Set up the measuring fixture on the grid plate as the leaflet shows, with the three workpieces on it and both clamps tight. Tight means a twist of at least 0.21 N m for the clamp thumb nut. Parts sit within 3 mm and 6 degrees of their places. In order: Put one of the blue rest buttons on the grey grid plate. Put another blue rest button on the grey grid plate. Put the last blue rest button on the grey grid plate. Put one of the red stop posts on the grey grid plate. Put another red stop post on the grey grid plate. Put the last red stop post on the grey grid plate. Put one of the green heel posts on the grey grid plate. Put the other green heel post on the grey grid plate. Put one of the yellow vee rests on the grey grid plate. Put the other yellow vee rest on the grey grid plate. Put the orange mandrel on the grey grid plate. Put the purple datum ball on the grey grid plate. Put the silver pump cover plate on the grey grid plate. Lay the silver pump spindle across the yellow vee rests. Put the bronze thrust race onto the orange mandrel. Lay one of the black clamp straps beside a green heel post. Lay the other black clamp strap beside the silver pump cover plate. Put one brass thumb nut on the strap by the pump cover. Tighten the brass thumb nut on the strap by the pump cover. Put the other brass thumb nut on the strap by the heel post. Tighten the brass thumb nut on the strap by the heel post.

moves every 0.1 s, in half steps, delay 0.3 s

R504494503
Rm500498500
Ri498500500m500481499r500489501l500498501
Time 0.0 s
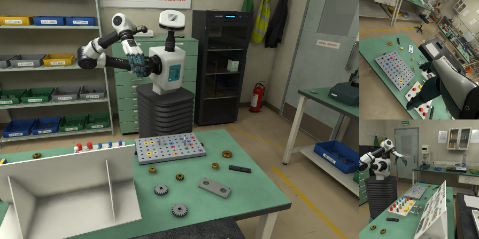C527 R452568507500600500557500418096t515488623i521606624m504606625r487607622l472604602e377564557

Ri496500500m500456485r500458494l502476507
Ri495500500m502446462r502437467l506446496
Rm502461457r503452448l507440467
Ri498500500m502484471l505464455
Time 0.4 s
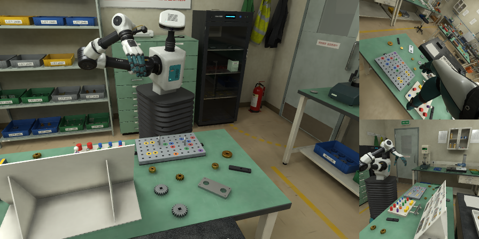C527 R452568508500600500557500418085t515488623i518605624m504570616r487574619l473587608e377565557

Rl501491466
Rm500499494l500501486
Rm500500495r500500498l500501496
R504488503r500500496l500501497e500494502
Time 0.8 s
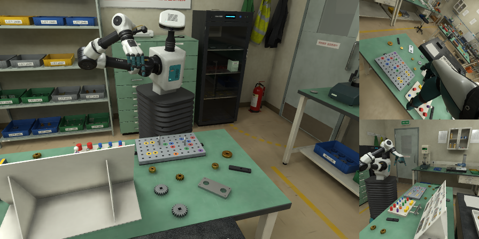C527 R452568508500600500557500418072t515488623i515605624m506543579r490540571l479538565e377565557

R504478503r500500498l500500498e497476510
R501462504498500500500r500500498e493454519
R503448505e491416543
R503436505e494382564
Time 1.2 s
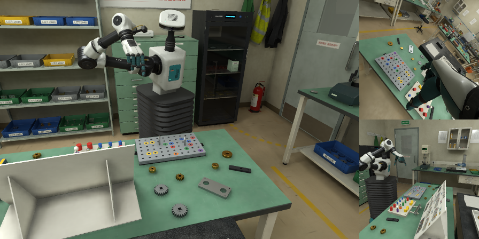C527 R451566508500600500557500418072t515488623i515606624m506543574r490540568l478539560e377562558

R503438505r500500499e499394548
R506446503e499428522
R506454499e497448504
R505454497e498450502
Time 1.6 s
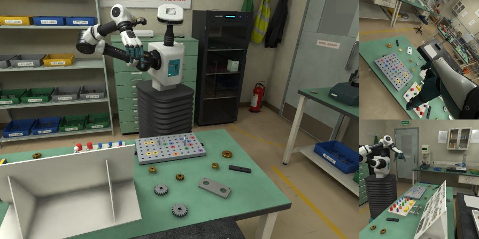C527 R451556508500600499557500418072t515488623i515606624m506543574r490540567l478539559e376540570

R504454499e497448504
R506454501e499450504
R506452501e499446506
R506452499e499448504
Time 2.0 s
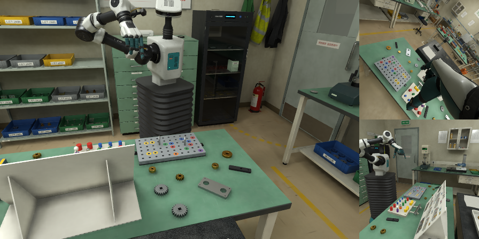C527 R451548508500600500558500418072t515488623i515606624m506543574r490540566l478539559e376527573

R504454499e500452500
R504456499e500452500
R506462499e497464493
R506472499e489490476
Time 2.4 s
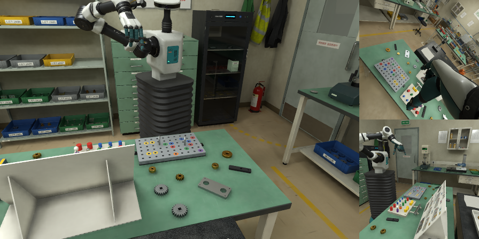C527 R451539508500600500557499418072t515488623i515606624m506543574r490540566l478539559e376514576

R506488499502500500500e490508474
Re494510485
hold
hold
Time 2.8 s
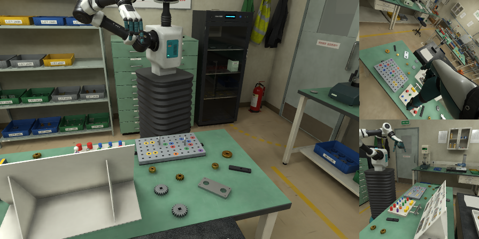C527 R452533508500600500557500418072t515488623i515606624m506543574r490540566l478539559e375509574

hold
hold
B499499501
B498496502
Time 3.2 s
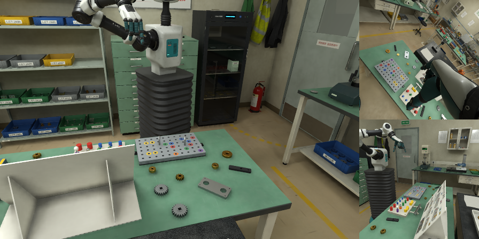C527 R452534508500600500557500418072t515488623i515606624m506543574r490540566l478539559e375509574

B496493505
B493489507
B490485510
B488481512
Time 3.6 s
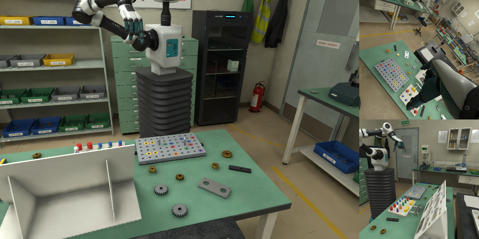C527 R451534507500600500558500419072t515488623i515606624m506543574r490540566l478539559e374509573

B487477514
B485474516
B483472518
B481470519
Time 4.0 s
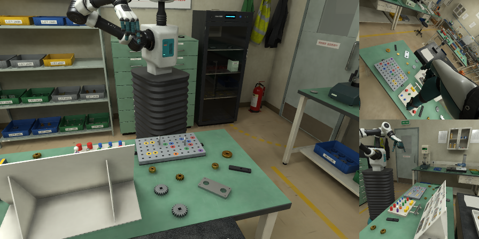C527 R446534506500600500561500420072t515488623i515606624m506543574r490540566l478539559e367509569

B480467521
B479464522
B479463523
B478462524
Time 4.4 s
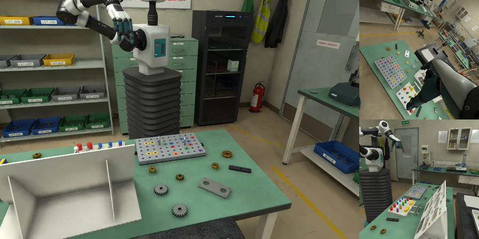C527 R439534503500600500565500424072t515488623i515606624m506543574r490540566l478539559e357509562

B477462524
B477462524
B477461525
B477462524
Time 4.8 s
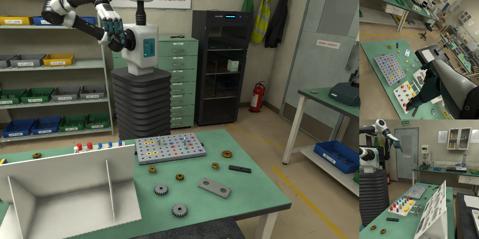C527 R428534498500600500571500429072t515488623i515606624m506543574r490540566l478539559e344509552

B477462523
B478464523
B480465522
B481467521
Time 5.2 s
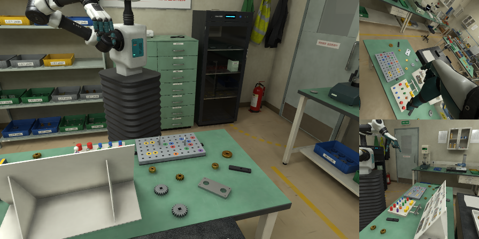C527 R420534495500600500575500433072t515488623i515606624m506543574r490540566l478539559e331509542

B482470519
B483473517
B485475516
B487479513
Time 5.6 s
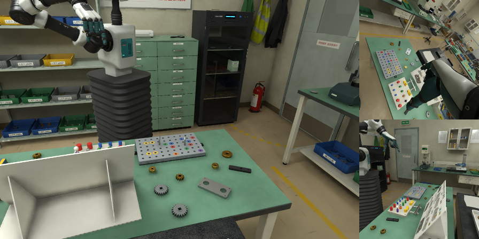C527 R413534490500600500579500438072t515488623i515606624m506543574r490540566l478539559e321508532

B489482511
B492486509
B494490507
B496494504
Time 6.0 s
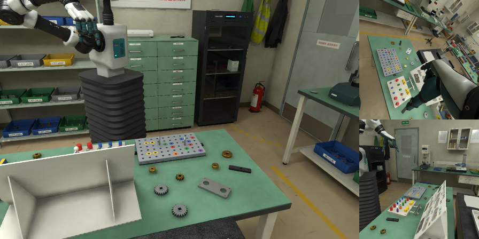C527 R407534487500600500581500442072t515488623i515606624m506543574r490540566l478539559e314508525

hold
hold
hold
hold
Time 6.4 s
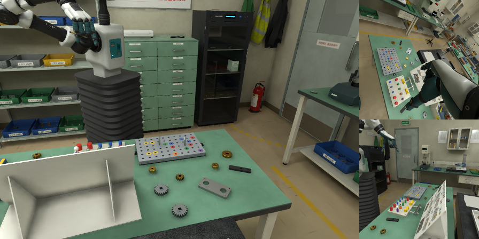C527 R406534486500600500582500442072t515488623i515606624m506543574r490540566l478539559e312508523

hold
hold
hold
hold
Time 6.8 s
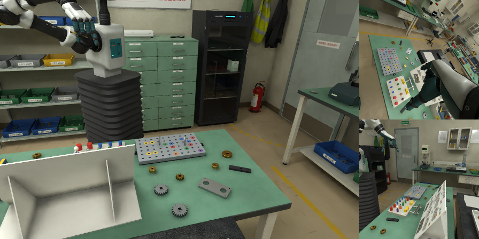C527 R407534486500600500582500442072t515488623i515606624m506543574r490540566l478539559e312509522

hold
hold
R506500499
R509506495500498500500
R512512490500496502500
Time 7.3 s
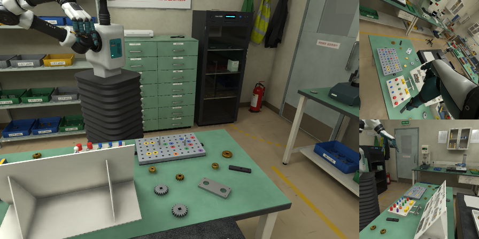C527 R407534486500600500582500442072t515488623i515606624m506543574r490540566l478539559e313509522

R516518486498496502500
R519524483498494502500
R523532483498494502500
R526540478498492502500
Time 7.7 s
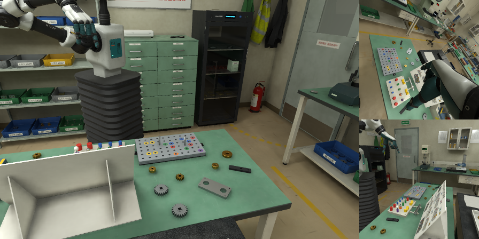C527 R408538483499600500583500444072t515488623i515606624m506543574r490540566l478539559e314511519

R530546476498492502500
R532552476496492501500
R534560477496492501500
R536566479496492499500
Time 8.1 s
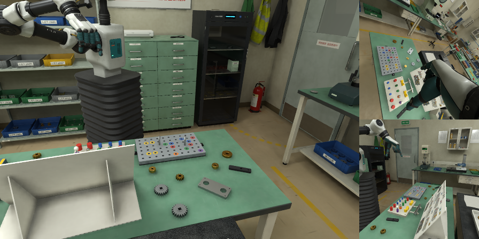C527 R413547478498600498586501449072t515488623i515606624m506543574r490540566l478539559e317521511

R536572479498494500500
R537574481498494500500
R535578485498496500500e527582482
R536582491e531610484
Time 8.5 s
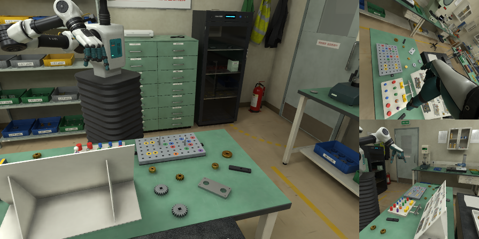C527 R419562473499600497589500453072t515488623i515606624m506543574r490540566l478539559e324540501

R535586497498498498500e536620491
R531586499498500498500
R526590504498502498500
R523582508498504498500
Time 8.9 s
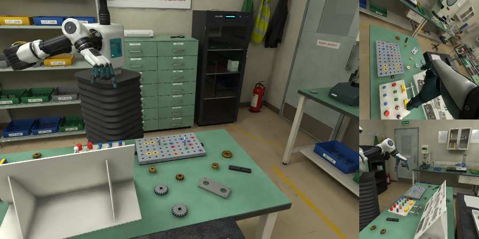C527 R425577471500600496589498455072t515488623i515606624m506543574r490540566l478539559e330559499

R518582515500504498500
R515580518502506498500
R511576520500506500500
R509570522502508500500
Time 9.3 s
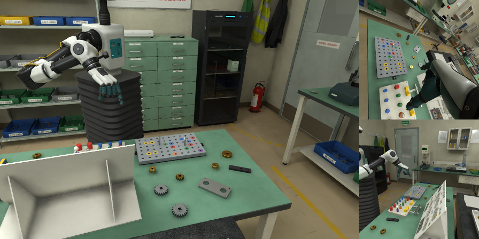C527 R429595472501600496588497453072t515488623i515606624m506543574r490540566l478539559e336581503

R505564523502508500500
R501558522502508500500
R499550522502508502500
R499544522502506502500
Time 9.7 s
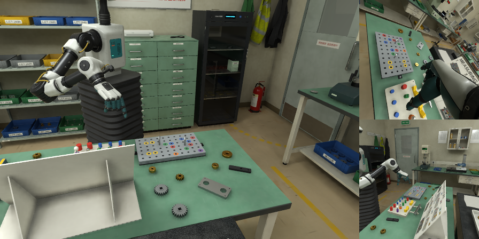C527 R431610476502600498586498449072t515488623i515606624m506543574r490540566l478539559e340598512

R499538520502506502500
R499530518
R500522514502504500500
R499512510500504500500
